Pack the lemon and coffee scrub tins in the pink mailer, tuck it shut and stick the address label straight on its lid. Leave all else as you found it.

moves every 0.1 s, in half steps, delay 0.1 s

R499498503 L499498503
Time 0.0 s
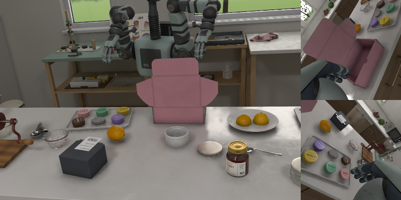C523 R443608641500600501449501414081t513490603i518589604m503590605r489590602e444566729 L547609631500600500550500587081t513510603i518411604m503411605r489410602e525557700

R499494503 L499494503
R500484504e499486498 L499484503e499486498
R500468504e497468499 L500468504e499468498
R500454504e499458498 L500454504e499458498
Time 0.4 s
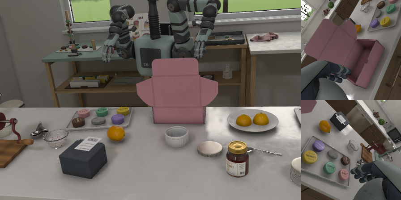C523 R443605641500600501450501414081t513490603i518589604m503590605r489590602e444565729 L547607631500600500550500586081t513510603i518411604m503411605r489410602e525556700

R500446504e506458498 L500446504e503456501
R499448503e506458498 L499446503e504456500
R499452503e503458497 L499452503e502458499
R499458503e499460498 L499458503e499458498
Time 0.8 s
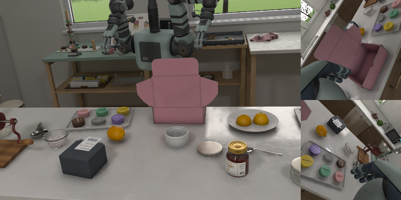C523 R443595641500600501450501414081t513490603i518589604m503590605r489590602e445556729 L547596631500600500550500587081t513510603i518411604m503411605r489410602e525547700

R499458503e499460498 L499458503e499458498
R499458503e499460498 L500456504e499458498
R500458504e499460498 L500456504e499458498
R500458504e499460498 L500458504e498460496
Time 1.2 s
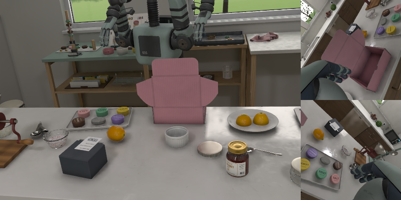C523 R443585641500600501450501414081t513490603i518589604m503590605r489590602e445546729 L547586631500600500550500587081t513510603i518411604m503411605r489410602e525538700

R497462503e497460499 L499462503e498460494
R497474503e493462499 L499474503e495464493
R499488503 L499488503
hold
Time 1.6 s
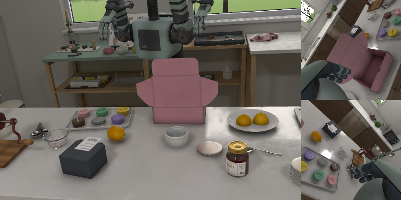C523 R443579641500600501449501414081t513490603i518589604m503590605r489590602e444538730 L547580631500600500550500586081t513510603i518411604m503411605r489410602e525529700

hold
L500496504
hold
B500501501
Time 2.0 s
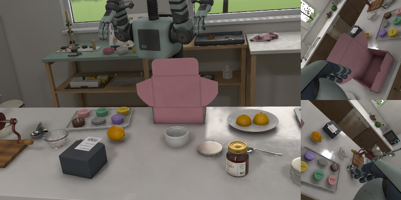C523 R444579640500600501449501414081t513490603i518589604m503590605r489590602e444537729 L547580631500600500550500586081t513510603i518411604m503411605r489410602e525528700

R498498505 B503506510
B507516525
B511528543
B514538556
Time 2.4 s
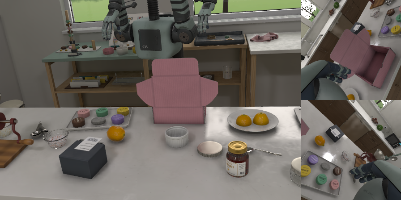C523 R450578636501600500454500411081t513490603i518589604m503590605r489590602e447537725 L555579631501600500546500589081t513510603i518411604m503411605r489410602e528528698

B517543564
B517544566
B515541562
B513534552
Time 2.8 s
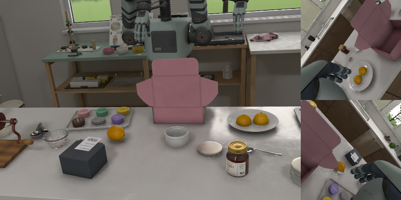C523 R490579611499600501471501404081t513490603i518589604m503590605r489590602e466537701 L593581627500600501528499596081t513510603i518411604m503411605r489410602e551528690

B509524537
B505513519
hold
hold
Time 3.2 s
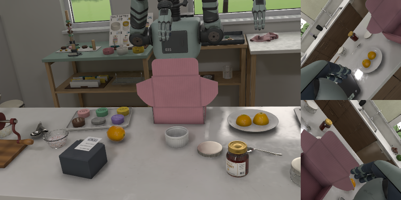C523 R509579604499600501480501402081t513490603i518589604m503590605r489590602e479537689 L611580630500600500519500598081t513510603i518411604m503411605r489410602e565528687

hold
hold
hold
hold
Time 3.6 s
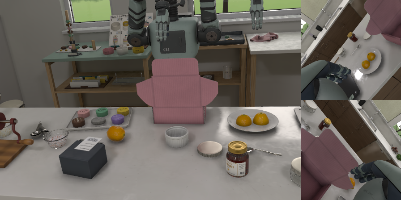C523 R507579605500600501480501402081t513490603i518589604m503590605r489590602e480537689 L609580630500600500519500598081t513510603i518411604m503411605r489410602e565528687

hold
hold
R491502504 L489500500500502500500
R472514497500502500500t500503501i500497501m500496500r500496500 L471522478498512501500t500497501i500503501m500504500r500504500e500502496
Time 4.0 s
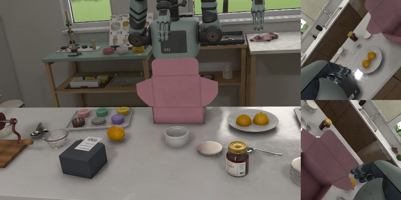C523 R508579604500600501480501402081t513490603i518589604m503590605r489590602e480537689 L609580629500600500519500598081t513510603i518411604m503411605r489410602e566528687

R450528491t500505501i500495501m500495500r500495500 L451544451498522501500t500496501i500505501m500505500r500505500e498506479
R437536485498504501500m500495500r500495500 L437556438498526501500t500495501m500505500r500505500
R433538485t500504500i500495500m500495500r500495500 L431556436498526501500t500495500i500505500m500505500r500505500
R435536486497504499500t500505501i500498500m500499500 L431554440496526502500t500495501i500502500m500501500r500504500
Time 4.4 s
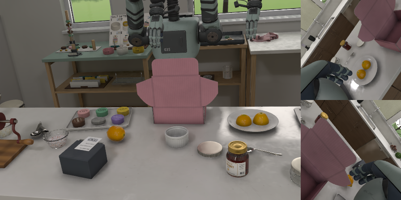C523 R498585602499600500478500402077t513495604i518584605m503584605r490584602e473537687 L599590618499600499535501594077t513506604i518416605m503416605r490415602e565530682

R437534490497504499500t500520501i500490501m500495500 L431552445496528502500t500481501i500510501m500505500e500518459
R438534492498504501500t500502500i500499500m500498500 L428550453496528502500t500499500i500501500m500501500e501514467
R440534491t500509500i500494500m500496500 L419546458496528502500t500489500i500507500m500504500
R437534490498504501500t500492499i500504499m500501500 L412542466496524502500t500508499i500497499m499500500
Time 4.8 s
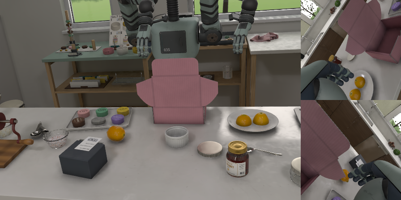C523 R484593598499600499476499403062t513505605i518578606m503581605r490582602e462538686 L584601606498600498553502585062t513496605i518422606m503419605r490419602e564533674

R435536486498504501500m500501500 L404538474496518502500m500499500
R434536487500504500500i500504500m500501500 L398532485498514501500m500499500
R437534490500504500500i500501500 L395526495498510501500i500498500e455510506
R440534491498504501500 L396520505499510503500e458504518
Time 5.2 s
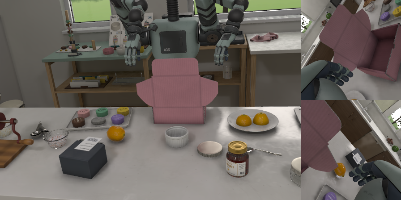C523 R471601595499600499473498404069t513499605i518581605m503581605r490582602e454541684 L564610600498600497564504577069t513501605i518420605m503419605r490419602e556537669

R439534489498504501500 L396516512497510503500e466500523
R439534489497504499500 L394514512496510502500e479494526
R438536487498504501500 L394514511498508501500e491490525
R438534487498504501500 L396514512499508503500e499492518
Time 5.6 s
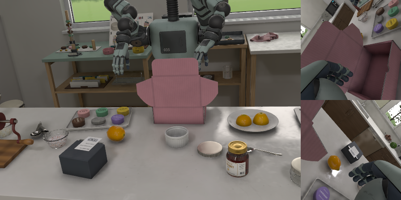C523 R458609592499600497470497405069t513499605i518580605m503581605r490582602e446545682 L541614601496600496569505572070t513502605i518419605m503419605r490419602e549537675

R440534486498504501500 L396514512499510503500e501496508
R441536488498504501500 L396512512499510503500e503498501
R441534488498504501500 L396514512496510502500e505502491
R440534486 L396514512496508502500e506506482
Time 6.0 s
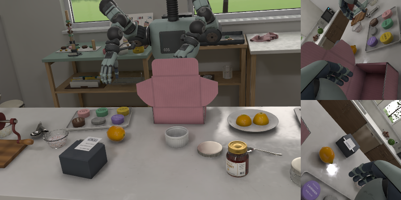C523 R444617589498600497467496406069t513499605i518580605m503581605r490582602e440550680 L519618603495600496574506567070t513502605i518419605m503419605r490419602e549535678

R440534486498502501500 L396514512499508503500e503512472
R439536489498504501500 L397518509499510503500e500518463
R441536488498504501500 L398520506499510503500e496526454
R442534486498504501500 L400524501499508503500e491534447
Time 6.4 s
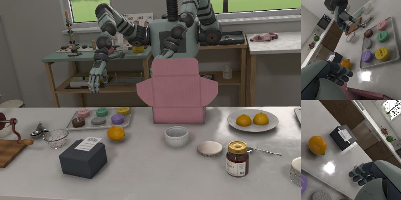C523 R431625586498600496465495406069t513499605i518580605m503581605r490582602e434556678 L496622604494600495578508562070t513502605i518419605m503419605r490419602e549537673

R442534486498504501500 L403528498497506503500e483544444
R441534488498504501500 L406532494497504503500e474554444
R441534490498504501500 L407538492499504503500e464564446
R441534488498504501500 L409542486e459574446
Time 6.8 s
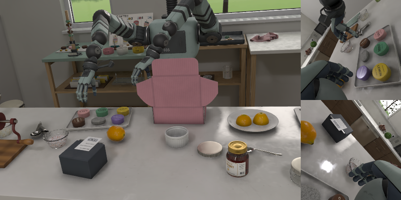C523 R417632582498600495462494407069t513499605i518580605m503581605r490582602e430563676 L474629603493600495581509558070t513502605i518419605m503419605r490419602e546546663

R443534488498504501500 L412546483498502501500e457586449
R443534488498504501500 L415548480498502501500e453598455
R447530488498504501500 L422546481499502503500e448600470
R467518494 L452528490
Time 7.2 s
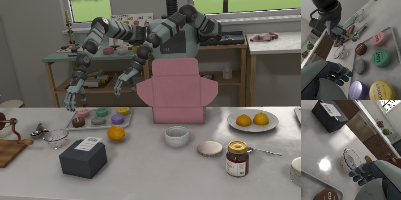C523 R404640579498600494460494409069t513499605i518580605m503581605r490582602e428571672 L454640599492600495583509556070t513502605i518419605m503419605r490419602e536563652

hold
hold
hold
hold
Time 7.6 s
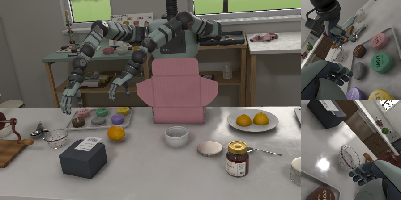C523 R402642578497600494459493409069t513499605i518580605m503581605r490582602e427574671 L450642599492599494583510555070t513502605i518419605m503419605r490419602e532570651

hold
R502528504 L502530504e499526487
R505552507 L503556507e496542480
R507556506 L504562505e498546481
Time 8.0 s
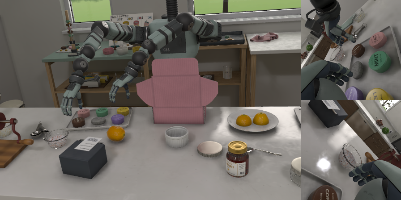C523 R402646579497600494459493409069t513499605i518580605m503581605r490582602e427575671 L450646599491599494583510555070t513502605i518419605m503419605r490419602e532572650

R505546502 L503550503e497544484
R503538503 L505542502e497538488
R503532503 L503536503e491532495
R503518503 L503522503e494524496
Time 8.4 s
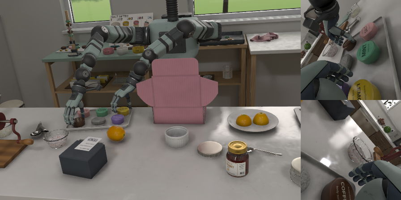C523 R402656579497600494459493409069t513499605i518580605m503581605r490582602e426581669 L450657599491599494583510555070t513502605i518419605m503419605r490419602e532580647

R503506503
hold
hold
hold
hold
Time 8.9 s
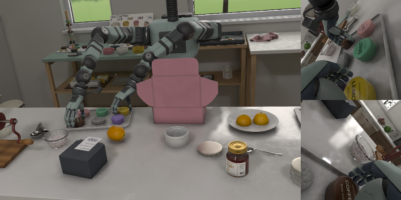C523 R402658579497600494459493409069t513499605i518580605m503581605r490582602e426582669 L450659599491599494583511555070t513502605i518419605m503419605r490419602e532582646

R504496505 L503496503
L506494504
R504494505
L503498503
hold
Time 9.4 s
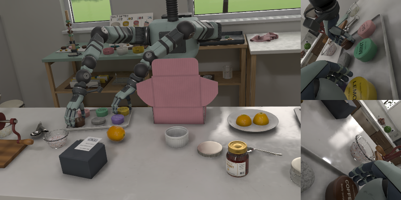C523 R402658579497600494459493409069t513499605i518580605m503581605r490582602e426582669 L450658600491599494583511555070t513502605i518419605m503419605r490419602e532581646

Ri500499500m500499500r500499500 Li500501500m500501500r500501500
Rt500504500i500495500m500495500r500496500 Lt500496500i500505500m500505500r500505500
Rt500507500i500492500m500492500r500492500 Lt500493500i500508500m500508500r500508500
Rt500510500i500490500m500490500r500490500 Lt500490500i500510500m500510500r500510500
Rt500509500i500495500m500495500r500495500 Lt500491500i500505500m500505500r500505500
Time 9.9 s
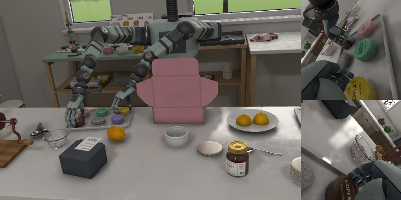C523 R402658579497600494459493409058t513503605i518574605m503575605r490576602e426582669 L450659600491599494583511555059t513497605i518426605m503425605r490425602e532581646

Rt500500499i500495500m500495500r500495500 Lt500497500i500505500m500505500r500505500
Rt500503500i500498500m500499500r500495500 Lt500498500i500502500m500501500r500505500
Rt500509500i500495500m500498500 Lt500492500i500505500m500502500
Rt501516500i500493500m500498500 Lt500485499i500507499m500503499
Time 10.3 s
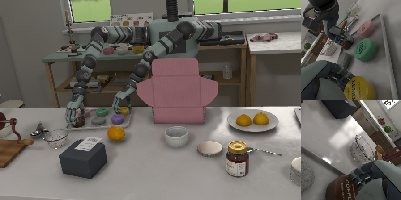C523 R402658579497600494459493409054t513505604i518571605m503571605r490569602e426582669 L450659600491599494583511555053t513495605i518429605m503429605r490432602e532581646

Rm500497499
Rt501515499i499491499m500495499r500498500 Lt501485498i500509499m500506499r500502500
Ri499490499m500494499 Lt501486499i499510500
Lr500502500
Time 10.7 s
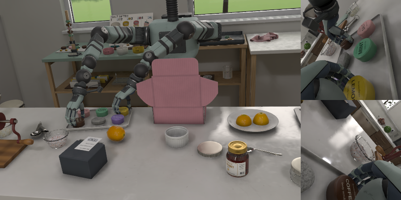C523 R402658579497600494459493409051t513507605i518571605m503572605r490566602e426582669 L450659600491599494583511555051t513492605i518429605m503428605r490434602e532581646

L503496503
R502478504 L503474503
R503456503 L503444503
R504442505 L510422504
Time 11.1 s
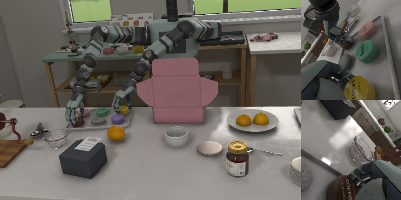C523 R402655579497600494459493409051t513507605i517571605m503571605r490566602e426581670 L450655599491599494583510555051t513493605i517430605m503429605r490435602e532580646

R508438508 L521414504500498500500
R515434511500496500500 L535412505502496499500
R523430514500490500500 L547410504502494499500
R529426518500488500500 L554410503501494497500
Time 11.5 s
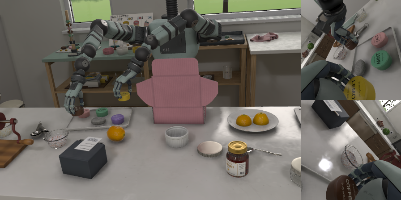C523 R404642580498600494461493408051t513507605i517571605m503571605r490566602e426573672 L455638600492600495582510557051t513493605i517430605m503429605r490435602e537568649

R531424522503488501500 L554408505501494497500
R533424521503488501500 L554408505502494499500
R535426520502488499500 L554410505502494499500
R535428520502488499500 L556412504501494497500
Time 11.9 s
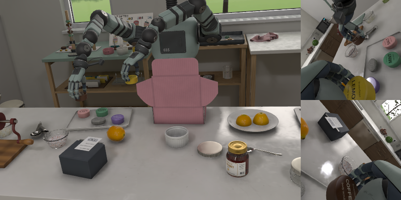C523 R410626584498600494470494405051t513507605i517571605m503571605r490566602e427563678 L466619600493600495579508561051t513493605i517430605m503429605r490435602e548554653

R535428520502488499500 L560414503501494497500
R538430523500486500500e505472522 L567420504502494499500
R546434526500486500500t499514498 L576428505502494499500e557470517
R550442531502484499500 L586440503501492497500
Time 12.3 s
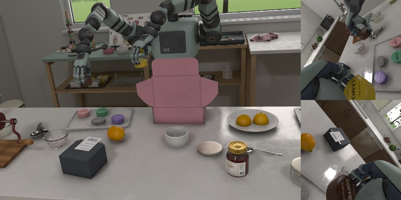C523 R418612588499600495479495402051t513507605i517571605m503571605r490566602e428555684 L479601600495600496576507565051t513493605i517430605m503429605r490435602e558544659

R558448534503482501500 L592454502503490497500
R561458537503480501500 L599468503503488497500
R566466537504478498500 L601480503501488497500
R567474541504476498500 L604486504501490497500
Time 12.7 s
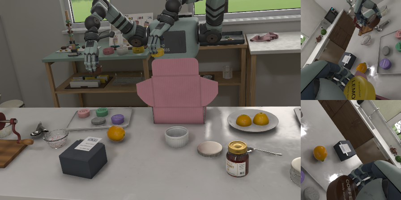C523 R430602595499600496493496400051t512507604i517571605m503571605r490566602e429548692 L499592600497600497570504571051t513493605i517430605m503429605r490435602e572538664

R569480540503476501500t502514499 L606490503503490497500
R570486542502476499500 L603490502503490497500
R570488542502478499500 L603490502503490497500
R570488542502478499500 L603490502503488497500
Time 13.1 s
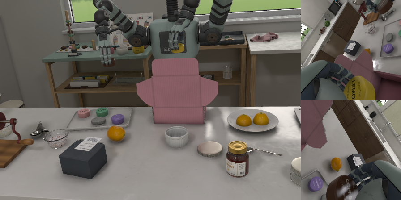C523 R444598604500600498511498401051t512507604i517571605m503571605r490566602e429544698 L521590601499600499565502576051t513493605i517430606m503429605r490435602e587536670

R567488541504478498500 L599490503501490497500
R545492529502486499500 L569494503501494497500
R518496512 L528498503
R501500502
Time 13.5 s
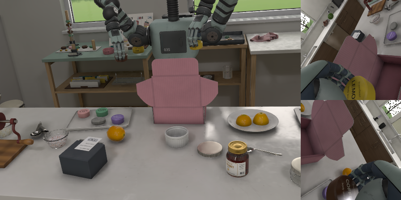C523 R456596611500600499523499403051t513507604i517571605m503571605r490566602e430542703 L539589601500600500560500580051t513493605i517430606m503429605r490435602e599537676

R496502500502500499500
hold
hold
hold
